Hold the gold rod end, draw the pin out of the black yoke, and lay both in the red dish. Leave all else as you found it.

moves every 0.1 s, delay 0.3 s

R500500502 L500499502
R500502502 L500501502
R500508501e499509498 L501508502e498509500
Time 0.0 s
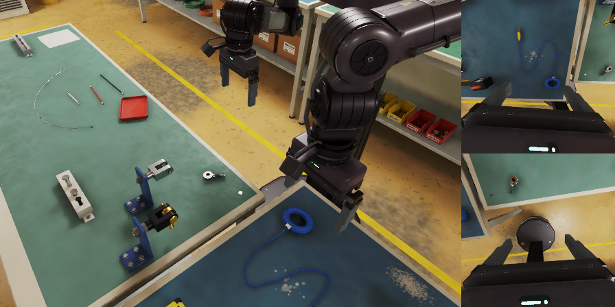C543 R503626442500600500441500581110e543604517 L535616339500600500441500581110e603522353

R501516501e499518497 L501516501e498518500
R501522501e499522498 L501522501e497523500
R500526501e500521500 L500525501e496523500
R500524502e500520500 L500523502e497522500
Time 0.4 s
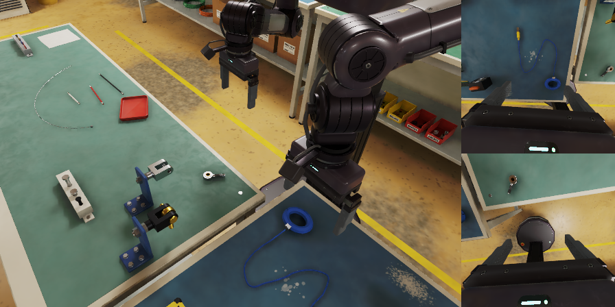C543 R503629442500600500441500581110e543605517 L535619339500600500441500581110e603523353

R500519502e499520499 L500518502e498520500
R501518502e499520498 L500517502e498520500
R501517501e499520497 L501516501e498520500
R500511501e498519495 L501511501e499517500
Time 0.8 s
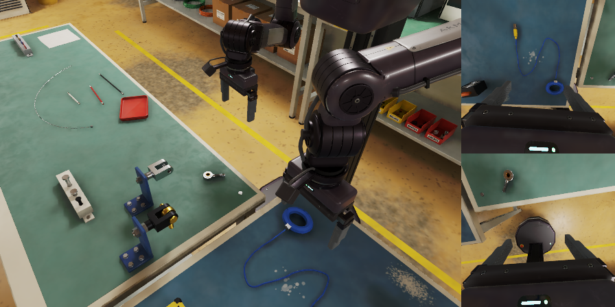C543 R503639442500600500441500581110e544614518 L535629339500600500441500581110e603533353

R500504501
hold
L500499502
hold
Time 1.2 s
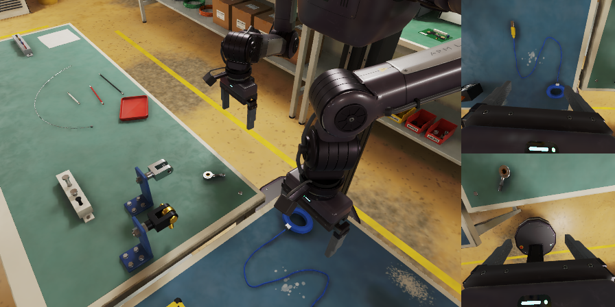C543 R503646442500600500441500581110e543623517 L535636339500600500441500581110e603542353

hold
R496500493497499502460 L491499504499506501460
R491501482494498505460 L481498506499513501460
R486501471491497508460 L472497507499519502460
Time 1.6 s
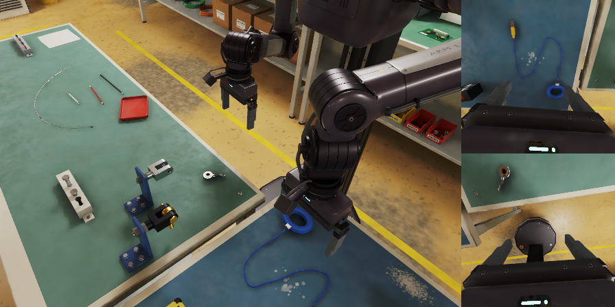C543 R504646442500600500441500581110e543624517 L535636339500600500441500581110e603542353

R482501463488496510500 L466497509498523502500
R480500457486496512460 L464496510497524503500
R479499454485496513460 L465495510497524503460
R479497454485496514473 L466494509497524502464e469494509
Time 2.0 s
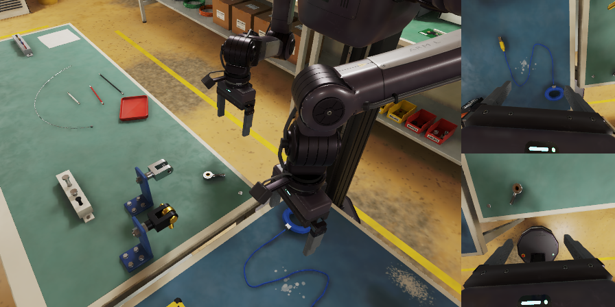C543 R499647432491599490438503579099e540624516 L526635341498600499461500592103e597541353

R479497454485496514500 L465494509497525502500e468493511
R479499454485495514500 L465495509497525502500e469496512
R479500454486495514500 L466497510497524502500e469499513
R479502454486496514500 L465499509497524503500e470500514
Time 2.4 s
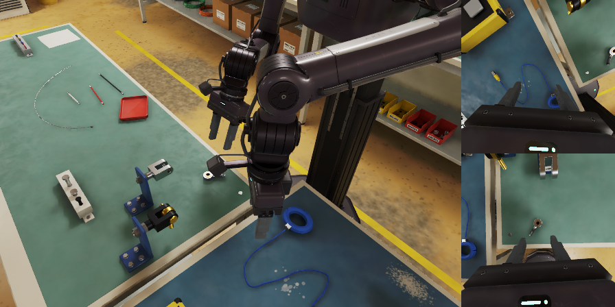C543 R491647414476593471433505574050e527622513 L512634344494600497493503600070e585539356

R480505455486497514500 L466502509496524502500
R481508457486497514500 L466505510496524502500
R481510458487497514500 L465507510496524502500
R483512462488497514500 L466510509495523502500
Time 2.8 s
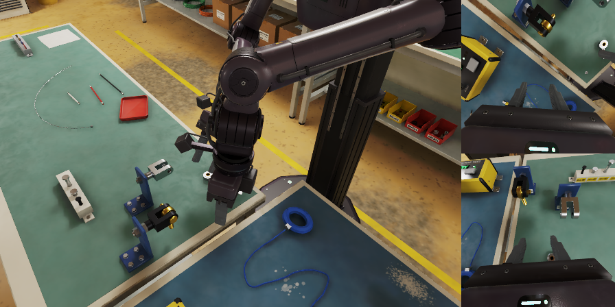C543 R481647393460578452427505569050e509616509 L496633348490599496531507595045e573538361

R486511466489497512500 L468512509495522502500
R490508476492498509500 L474510508496518501500
R494504485495499506500 L483506506497512501500
R498501493497499503500 L492502504498506501500
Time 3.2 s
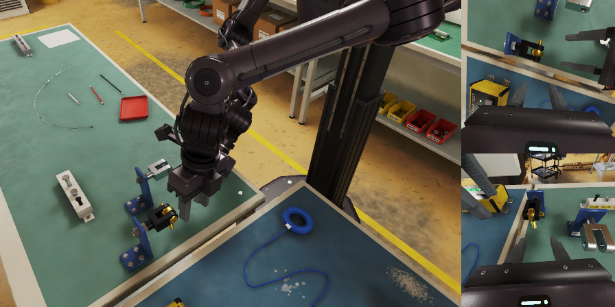C543 R472653372447555436423502564050e502610498 L478638351485599494566514574045e559540370

L499500502
hold
hold
hold
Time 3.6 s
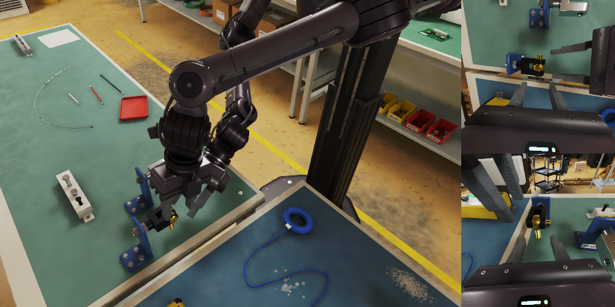C543 R469655365445547431422500563050e504608491 L471640353483598493577517562045e552544376

hold
R500499502 L502499502e497507500
L503499503
R501499502
hold
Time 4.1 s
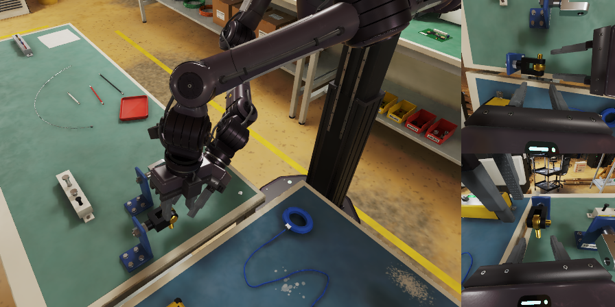C543 R469655365445547431422500563050e504608491 L471640353483598493576518562045e552544376

hold
hold
R496502497 L500505501500501500480
R492505491 L498512500
R490507487500501500500 L497516500
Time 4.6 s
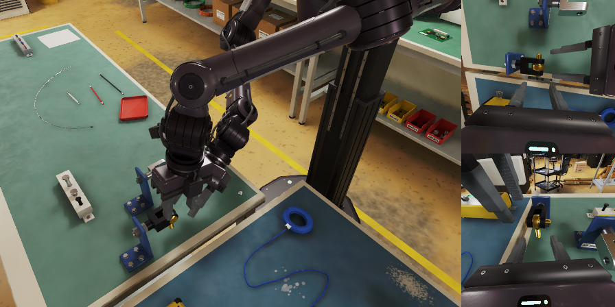C543 R469655366445547431422500563050e504608491 L471640353483598493576518562045e553545375

R489508486500501501460 L497516499
R491506488500500501460 L498515500
R493504492500500500460 L498511501
R496501497 L498506504
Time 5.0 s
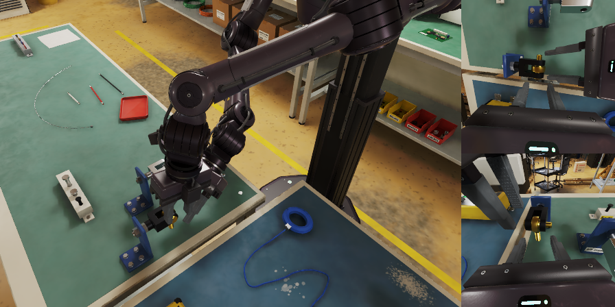C543 R467657363445547431422500563050e506606485 L470644353483598493577517562037e550549378

L499502505
R501498502500500500460
L502499503
hold
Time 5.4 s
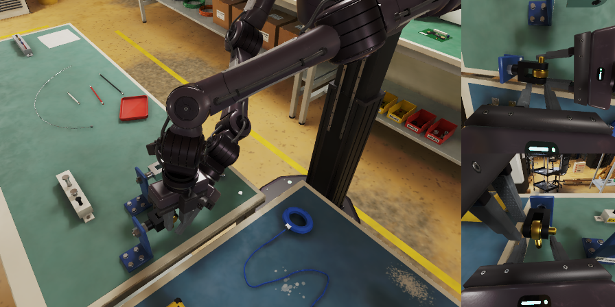C543 R463661357444547432423500563040e509603478 L468651352483598494577517562025e547554381

L502499503500500500474
hold
hold
hold
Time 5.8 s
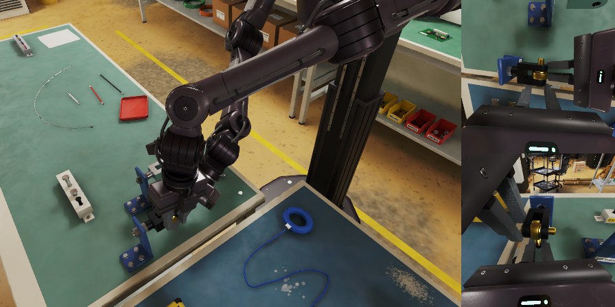C543 R463660357444547432423500564011e509603478 L468651353483598493577518562026e547554382

hold
hold
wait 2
L506499497
L510499491
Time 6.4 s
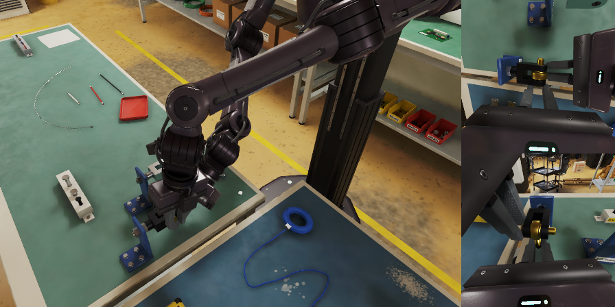C543 R463660357444547432423500564011e509603478 L468651353483598493577517562019e547554382

L514499485
L515499485
L515499485
L514499486
L513499487
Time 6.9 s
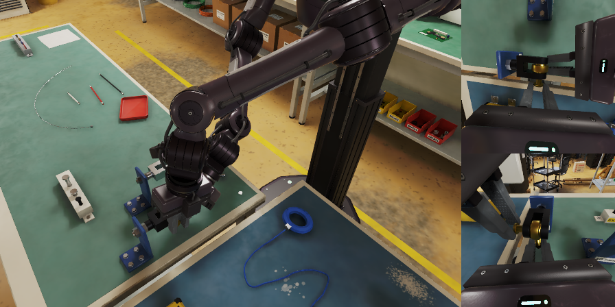C543 R463660357444547432423500563011e509603478 L471651349483598494577517561019e550553379

L511499490
L507499495
hold
hold
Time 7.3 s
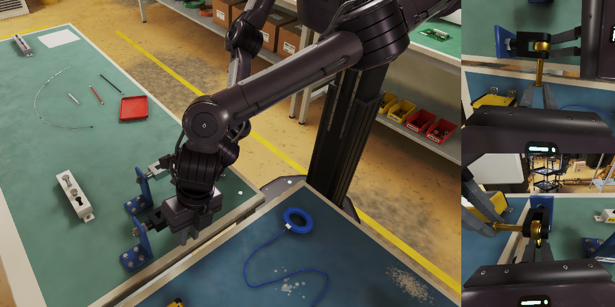C543 R463661357444547432423500564011e509603478 L476651343483598494577517561019e554553374

hold
hold
hold
L502497503
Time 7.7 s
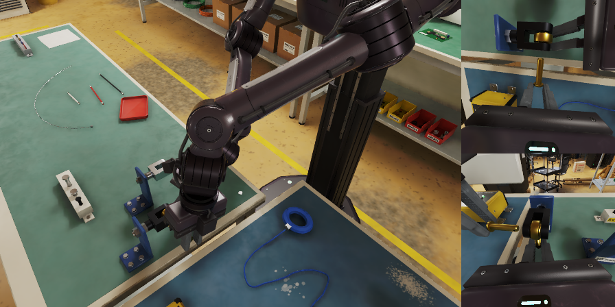C543 R463661357444547432423500564011e509603478 L478651341483598493577517562019e555552373

hold
L502498502
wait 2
R508494508 L502497502
R515490514 L502496502
R520488519e490509523 L502494503
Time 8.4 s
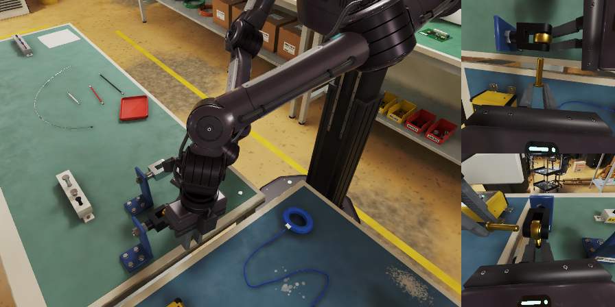C543 R463661357444547432423500564011e509603478 L478651341483598493577517562019e555552373

R520488524502498500500e488508527 L503492503
R514493535506496499500e485508536 L503492503
R506497545510494498500 L502492503
R502500553514492498500 L502491503
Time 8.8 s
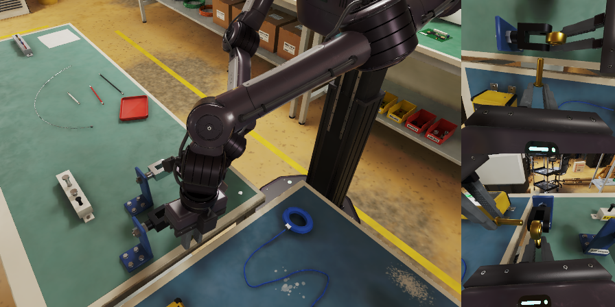C543 R468657362444547432423500563011e506607486 L478650341483598493577518562019e556551372

R502500555515491498500 L502489503
R502501556515491497500 L502490503
R500501556515491497500 L502491504
R496501556515491498500e498498536 L502491505
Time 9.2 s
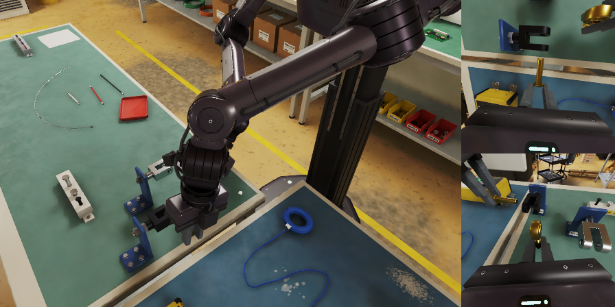C543 R473656380451558435417493556011e499610505 L479647341483598493577517562019e557549371

R491501555516491498500e500497529 L501491506499500500500
R484501553516491497500e503499519 L500493508
R479501552516491497500e501498510 L498494509499500500500
R475501552516491497500e495496504 L498495511498500501500
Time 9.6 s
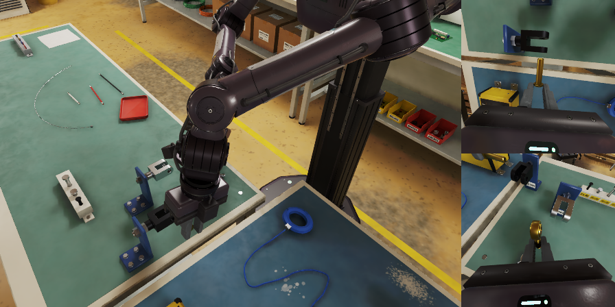C543 R473656404462573443410485541011e497609525 L479643342483598493577518562019e558546370

R473500550516491497500e490492499 L498495513
R473499549516491497500e485489497 L498495513498500501500
R473499550516492497500e481484498 L497495513
R473499550516492497500e474475503 L498496513498499500500
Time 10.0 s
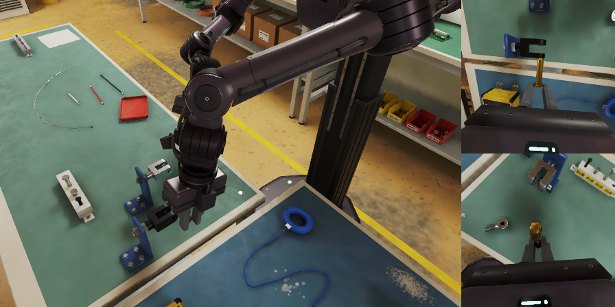C543 R466656423471585455405481525011e497608533 L478640345483598492577519561019e558544370

R473499549516491497500e469466506 L498495512498499501500
R472498550516491497500e470462507 L498496511498500501500
R472497550515491497500e473460507 L498496510
R473497549515491498500e475458505 L499496510499500500500
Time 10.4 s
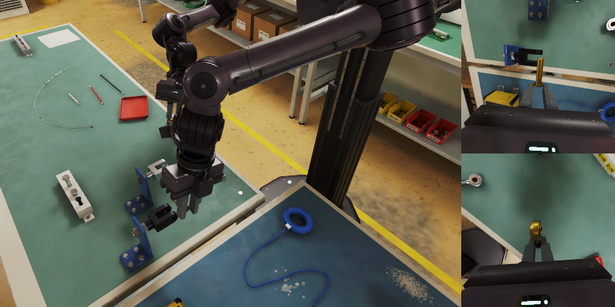C543 R452657447481595475402482505011e489600535 L476639351482598488576522561019e558543371

R472497548515492498500e478460500 L499496508
R470497545515492498500e481464493 L500497507499500501500
R468497542515491497500e484469485 L501498506
R466496538515491498500e487476479 L501498504
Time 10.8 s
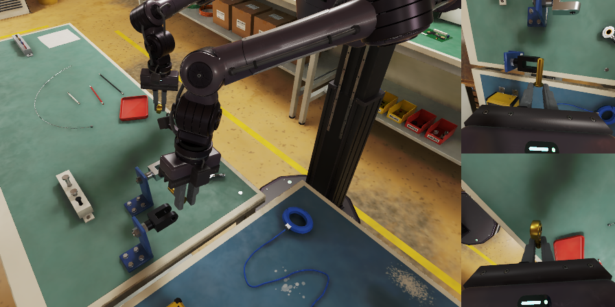C543 R439657469487599496402486487011e477583539 L474637356481597486576524561019e557541371

R466496532513492498500e489483474 L501498503499500500500
R474496524510494499500e492489476 L501499503
R484496515507496500500e495493481 L501498502
R494498507e497497487
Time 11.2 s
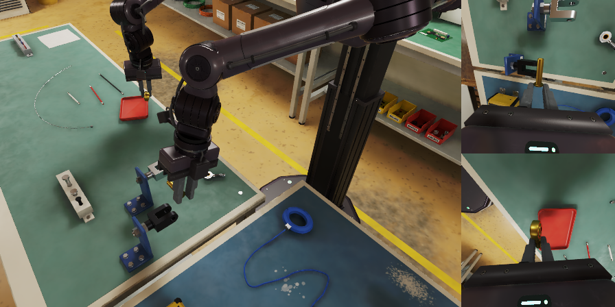C543 R426656486490598515404494474011e470569535 L473636359481597485576525560019e557541372

hold
hold
R502499499
hold
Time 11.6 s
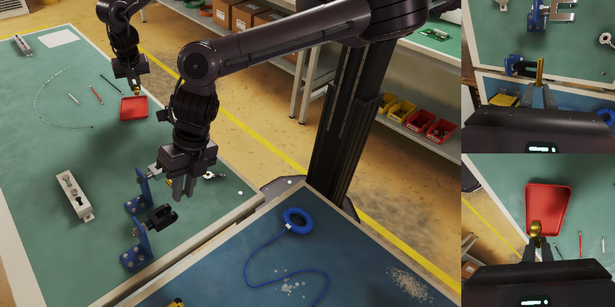C543 R415655495490596527406500466011e468565529 L473636360481597484576525560019e556541372

hold
R503498499 L502500500
R504498498 L502500499
hold
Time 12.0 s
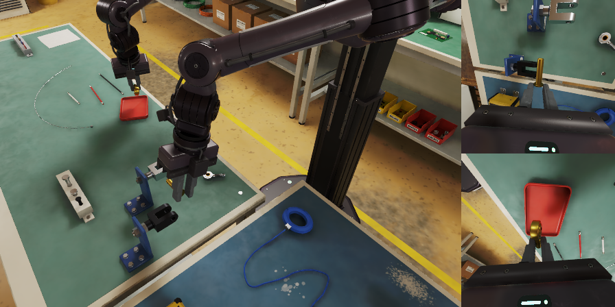C543 R415655495490596527406500466011e468565529 L473636360481597484576525560019e556541372

hold
hold
R500506501
R499513502e499501489
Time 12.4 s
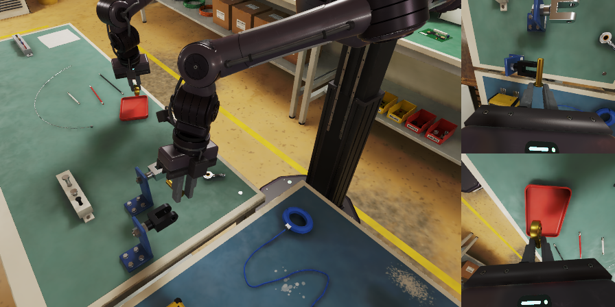C543 R416655494490596527406500466011e468565529 L473636359481597484576525560019e556541372

R499517503501499500500
R498517503
R500516502
R501512501
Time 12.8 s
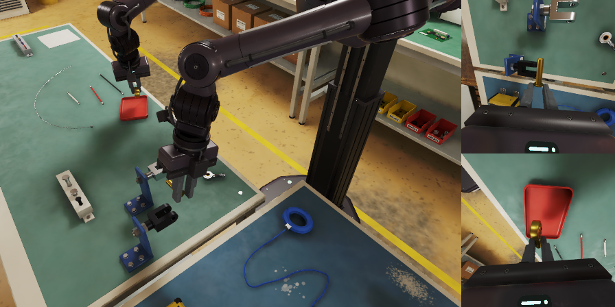C543 R415658495490596527406500466011e468565528 L473636359481597484576525560019e556541372

R502510500
R503508500
R502504500
hold
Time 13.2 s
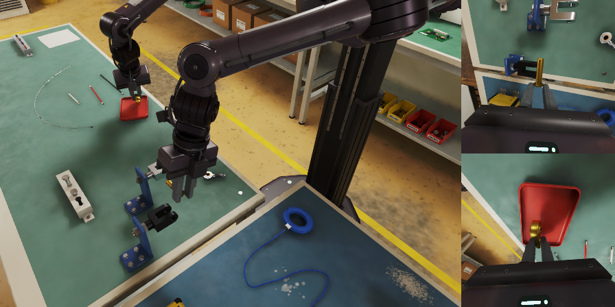C543 R414666496490596528406500465011e468568524 L473636359481597484576525560019e556541372

hold
hold
hold
hold
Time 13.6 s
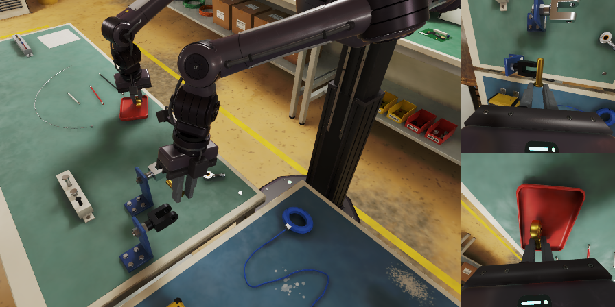C543 R414669496490596528406500465011e468570523 L473636359481597484576525560019e556541372

R502497501
hold
hold
hold
R502498500500500500515
R502498500500500500510
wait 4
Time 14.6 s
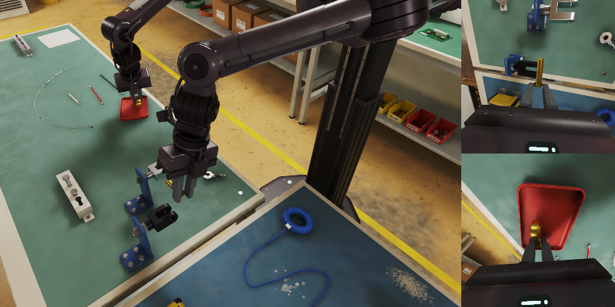C543 R414669496490596528406501465011e468569524 L473636359481597484576525560019e556541372

R502495501 L503499502
R502486501 L503499506501499499500
R502475502500500501540 L503499511501499498500
R501465504500500500540e496481506 L504499516502499498500
